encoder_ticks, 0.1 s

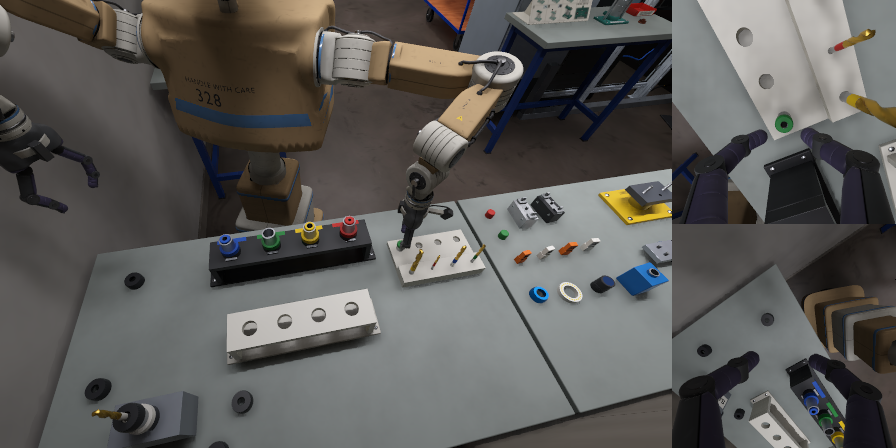R joints 135 16 -123 88 -74 43 -11, 416 -209 291, 0 0 -100, -97 23 0, 52, tips 0 -35 146, 0 34 146. L joints 123 84 -133 123 -79 -4 -53, 246 467 74, 0 0 -100, 100 -2 0, 35, tips 0 26 146, 0 -25 146. Torso joints 548. Base. Camera 719 351 738, -59 -8 -81, -17 99 2
3585,2235,649,3053,1207,2534,1921,52,0,-35,146,0,34,146,3443,3004,531,3451,1154,2006,1440,35,0,26,146,0,-25,146,548,0,0,2048

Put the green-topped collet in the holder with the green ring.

3585,2235,649,3053,1207,2534,1921,53,0,-35,146,0,34,146,3424,3002,524,3439,1178,1994,1429,35,0,25,146,0,-26,146,548,0,0,2048
